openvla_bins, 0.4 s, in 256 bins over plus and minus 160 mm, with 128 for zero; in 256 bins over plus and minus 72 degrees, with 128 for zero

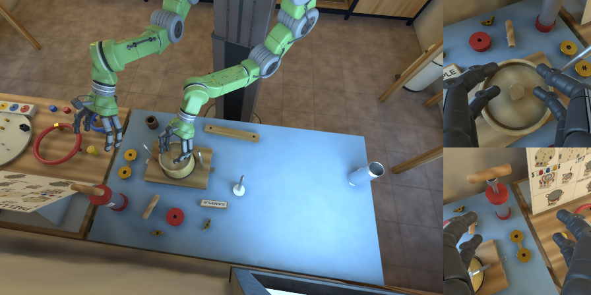R -395 -33 698, -35 85 40, -88 -45 18, 105, tips 18 -61 147, 18 61 147, -18 61 147, -18 -61 147. L -184 24 816, -40 81 42, -82 -53 23, 49, tips 18 33 147, 18 -33 147, -18 -32 147, -18 32 147. Base. Camera 909, 0 -40 -91

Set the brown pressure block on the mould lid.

153 88 198 129 136 145 165 128 134 128 128 118 128 128 118 128 128 138 128 133 113 84 128 128 128 98 128 128 128 128 128 128 128 128 128 128 128 128 128 128 128
